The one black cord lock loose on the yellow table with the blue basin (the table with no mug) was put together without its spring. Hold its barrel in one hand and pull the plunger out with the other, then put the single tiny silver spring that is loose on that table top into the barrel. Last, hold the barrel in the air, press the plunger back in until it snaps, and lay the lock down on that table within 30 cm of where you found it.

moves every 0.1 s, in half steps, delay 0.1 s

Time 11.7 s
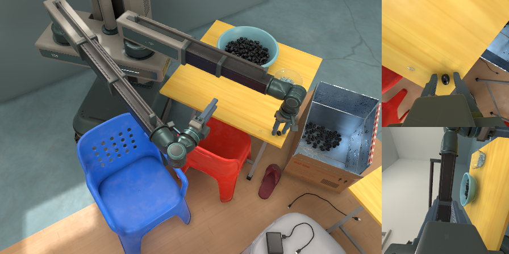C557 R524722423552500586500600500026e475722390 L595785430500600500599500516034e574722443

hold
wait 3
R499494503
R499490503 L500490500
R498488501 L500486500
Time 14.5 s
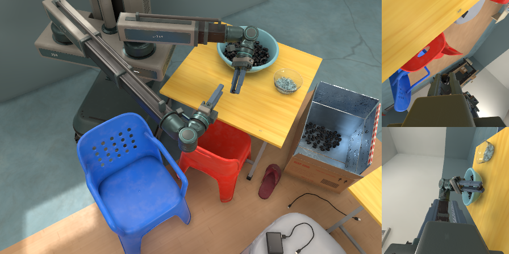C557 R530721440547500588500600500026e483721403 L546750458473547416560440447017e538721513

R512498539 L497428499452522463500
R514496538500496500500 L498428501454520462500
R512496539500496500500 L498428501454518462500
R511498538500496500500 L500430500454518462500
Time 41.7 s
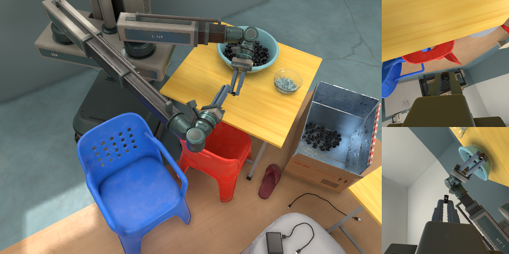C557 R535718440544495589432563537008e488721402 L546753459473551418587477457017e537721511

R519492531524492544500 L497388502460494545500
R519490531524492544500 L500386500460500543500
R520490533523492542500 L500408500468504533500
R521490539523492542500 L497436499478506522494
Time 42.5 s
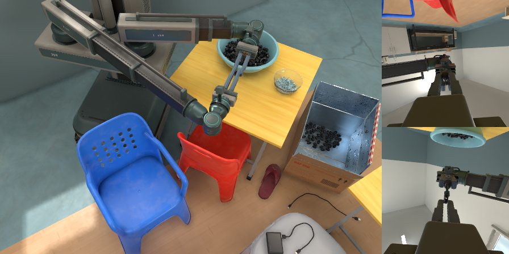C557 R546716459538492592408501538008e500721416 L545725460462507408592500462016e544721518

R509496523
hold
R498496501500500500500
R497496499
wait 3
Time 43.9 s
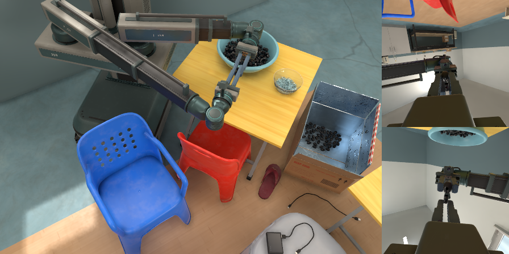C557 R547716463539492592408500539008e502721421 L545725459462507408592500462016e543721518

R497498499
R496498498 L498494501
R496500498498500501500 L498492501497500499500
hold
R498500501 L500494500
L500494500498500501500
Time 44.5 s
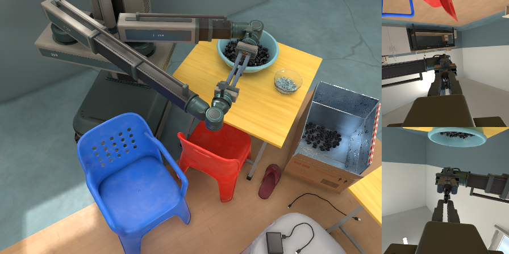C557 R547716462539493592408500539008e502721421 L545725459462506408592499462016e543721518

R498500501498500501500 L498492501
R498500501
R498500501 L498492501498500501500
R499500503497500499500
hold
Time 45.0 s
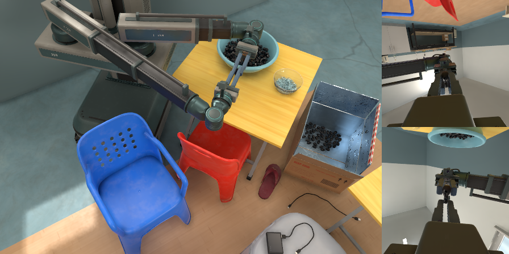C557 R547717462539493592408500539008e502721421 L545725459462506408592500462016e544721518

hold
R498496501500500500500 L498496501500500500500
hold
hold
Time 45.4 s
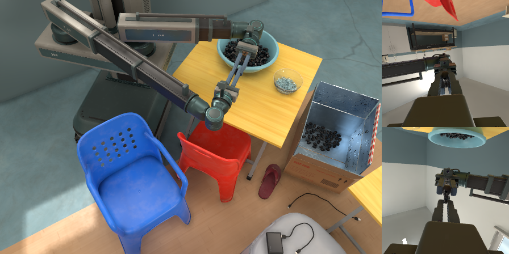C557 R547717462539493592408500539008e502721421 L545725459462506408592500462016e544721518

hold
hold
hold
hold
R500494500 L497498499
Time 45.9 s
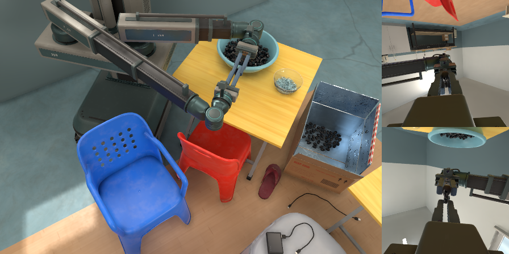C557 R547717463539493592408500539008e502721421 L545725459462506408592500462016e544721518

hold
R498494501500500500500 L500498500
R498496501
R498498501 L498496501
R498500501 L498494501
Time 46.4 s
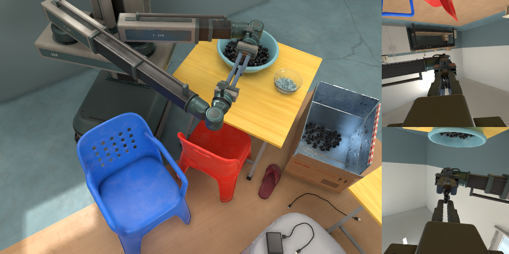C557 R547717463539493592408500539008e502721421 L545725459462506408592500462016e544721518

R498502501498500501500 L498492501498500501500
L498490501
R498500501
hold
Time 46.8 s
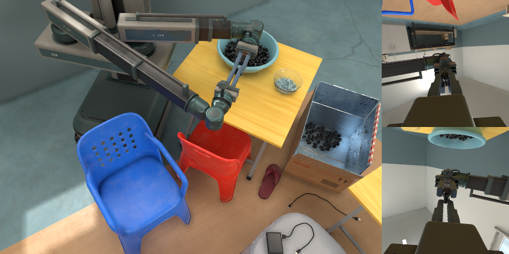C557 R547717463539494592408500539008e502721421 L545724459462505408592500462016e544721518

hold
R498496501499500498512
hold
R499496498500500500500
hold
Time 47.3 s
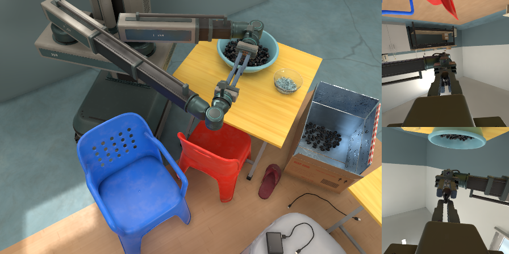C557 R547717463539494592408500539008e502721421 L545724459462505408592500462016e544721518

hold
hold
hold
hold
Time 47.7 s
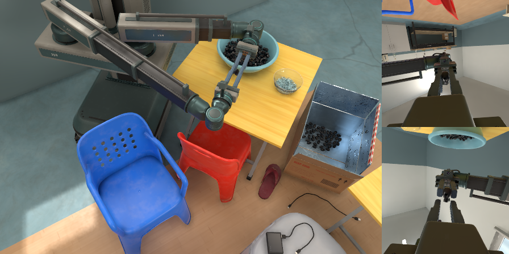C557 R547717462539494592408500539020e502721421 L545724459462505408592500462016e544721518

R491498489500500500524
R486498476498500497500 L498496501500500500500
R485498472487502475500 L498494501
R489500478476502449500 L498492501497500499500
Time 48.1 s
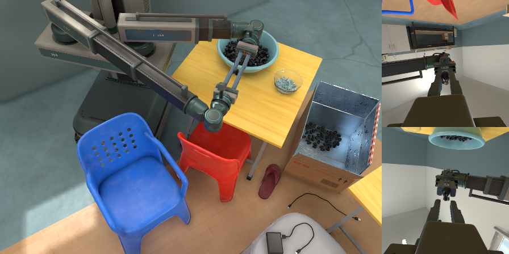C557 R546718460539495592408501539027e501721419 L545724459462505408592500462016e544721518

R494504490464504424500 L500488500496500500500
R498506497455504406500 L500488500
R498506501451504399500 L498488501497500502500
R498506501452502396500 L497486499497500502500
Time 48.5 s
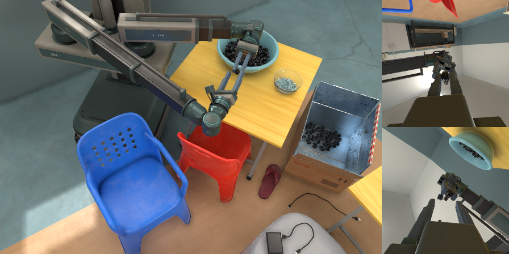C557 R545719457539497592425556534044e500721416 L545723459462503408592500462016e544721518

R500504504454502400500 L498488501497500502500
R503502510457502409500 L498490501
R506500517470502439500 L498492501497500499500
R506498522486500469500
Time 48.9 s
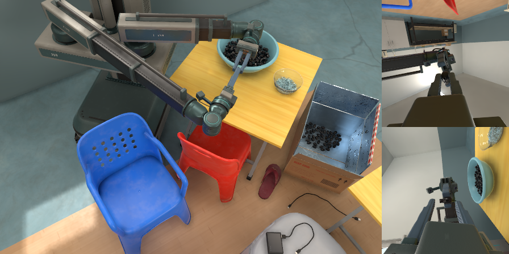C557 R545720458539499592486599507044e500721417 L545721459462500408592500462016e544721518

R507498524496500489500
R508498521498500497500
R504496514
R502496508500500500460
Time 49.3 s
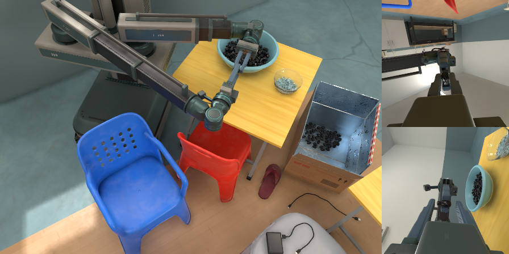C557 R547721462539500592500600500044e502721421 L545721459462500408592500462016e544721518

R499496503500500500460
R498496501500500500460
hold
R498496501500500500464
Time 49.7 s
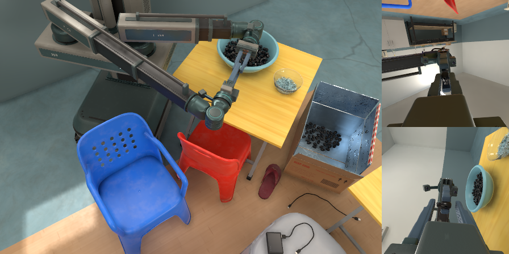C557 R547721463539499592500600500036e502721422 L545721459462500408592500462016e544721518

hold
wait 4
R498496501500500500518
hold
hold
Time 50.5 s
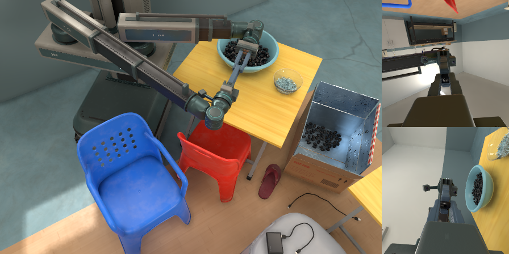C557 R547721463539500592500600500020e502721422 L545720459462499408592500462016e544721518

hold
hold
hold
hold
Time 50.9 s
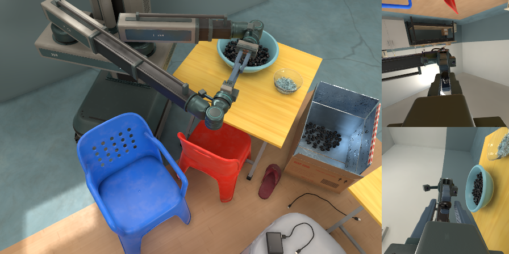C557 R547721463539500592500600500038e502721422 L545721459462500408592500462016e544721518

hold
R491496485500502500500 L498496501500500500507
R481496469
R473496455500504500500
R469496449500506500500 L498502501502500499500
R467496445500506500500 L498524501512496497500
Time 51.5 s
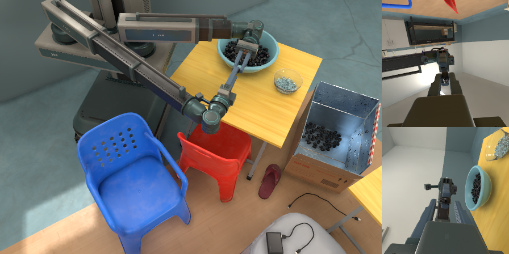C557 R544721457541500591500600500038e498721417 L545721459462500408592500462016e544721518

R467496445500506500500 L500552500525490495500
R467498445500506500500 L499582498539488491500
R466498443500506500500 L497604499548488487500
R467496445500506500500 L498612501554492484500
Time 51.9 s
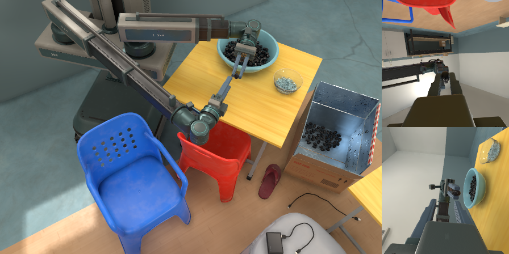C557 R537721445545500589500600500038e490721407 L545732459467517407594502467017e540721518

R467496445500506500500 L500610500553496480500
R466498443 L502604499552502478500
R468498447500504500500 L502596499551504476500
R474496457500504500500 L506586499549508473500
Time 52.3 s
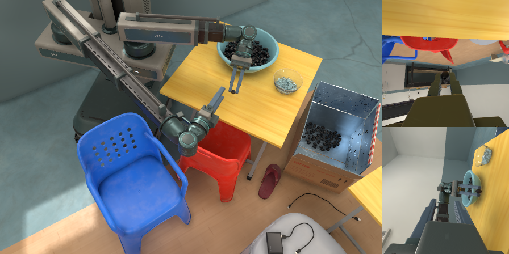C557 R530721433548500588500600500038e482721397 L545755459475555420596501471017e536721512

R480496470499504498500 L506576499545512471500
R488496479 L510566497544518472500
R491496489 L511556496543522474500
R495496496 L515546493543526479500
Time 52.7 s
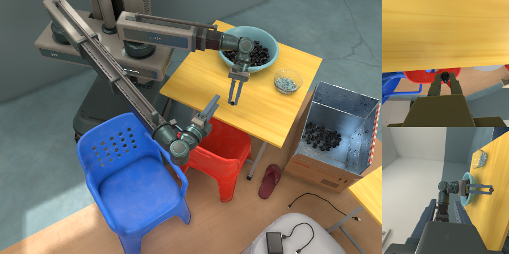C557 R526721425551500586500600500038e477721391 L547773458484582446592492461017e533721498

L516536492543528481500
L518528491542530480500
L515518491539530479500
L510510494532524483500
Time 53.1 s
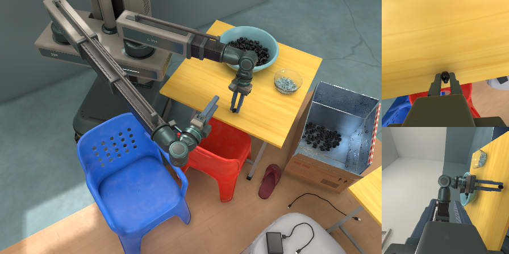C557 R525721424551500586500600500038e476721390 L551782456490597478580495440017e534721481

L508502498523516488500
L504498500515512491500
L502496499510508494500
L500496500
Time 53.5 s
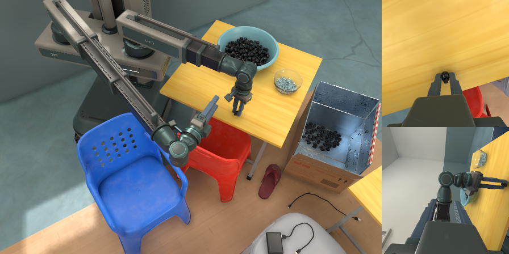C557 R525721424551500586500600500038e476721391 L553784455499600498570499429017e532721470

L500496500
hold
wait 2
L500496500500500500523
hold
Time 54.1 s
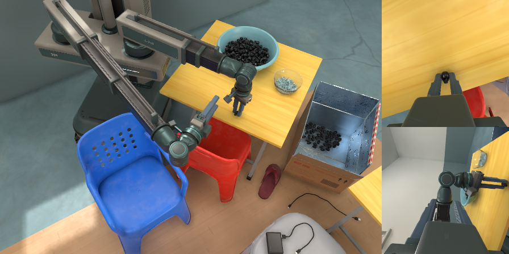C557 R525721424551500586500600500038e476721391 L553784455500600500569500428017e532721468

L498496501
hold
hold
hold
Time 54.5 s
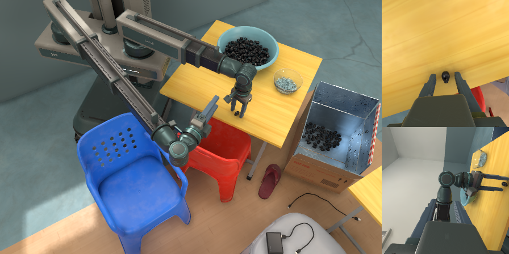C557 R525721424551500586500600500038e476721391 L553784455500600500569500428040e532721468

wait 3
R498494501
R498486501e500490500 L500486500e500490500
R498470501e500474500 L500470500e500474500
R498454501e500462500 L498454501e500462500
R498444501e500456500 L498444501e498456501
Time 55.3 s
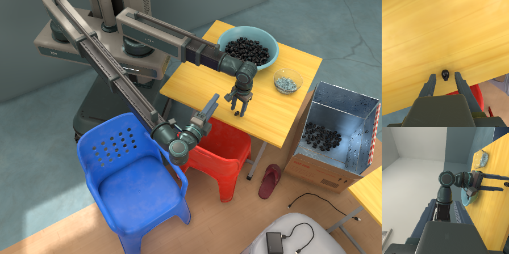C557 R525717424551500586500600500038e476718390 L553780455500600500569500428040e532718468

R498440501e500456500 L498438501e498456501
R498442501e500456500 L498440501e500456500
R498452501e500456500 L498444501e500456500
R498466501e500462500 L500458500e500462500
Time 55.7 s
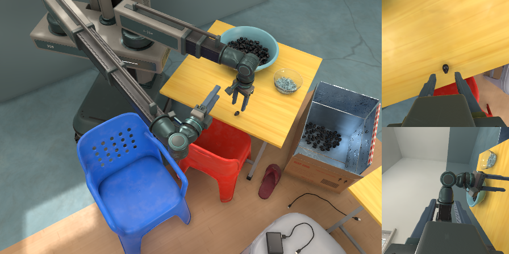C557 R525706424551498586501600501038e476708390 L553770455500600500569500428040e531708468

hold
hold
L499498503
hold
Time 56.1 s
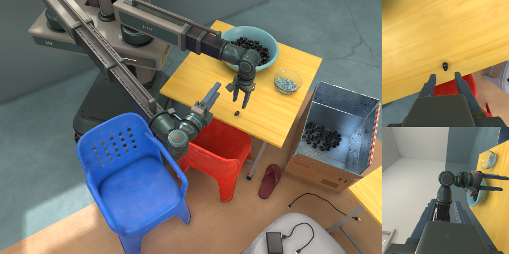C557 R525704424551500586500600500038e476703390 L553766455500600500569500428040e532703468

L498496501
hold
hold
hold
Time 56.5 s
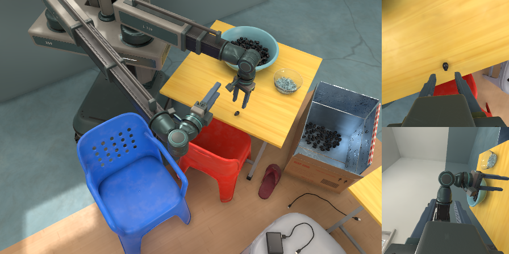C557 R525704424551500586500600500038e476703390 L553766455500600500569500428040e532703468

hold
hold
hold
hold
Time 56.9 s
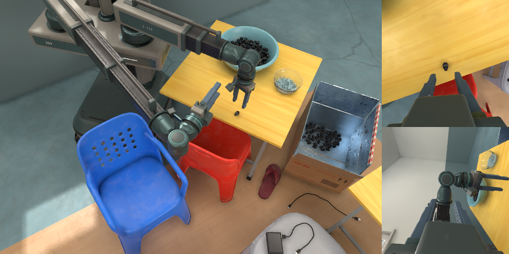C557 R525703424551500586500600500038e476703390 L553766455500600500569500428040e532703468

done
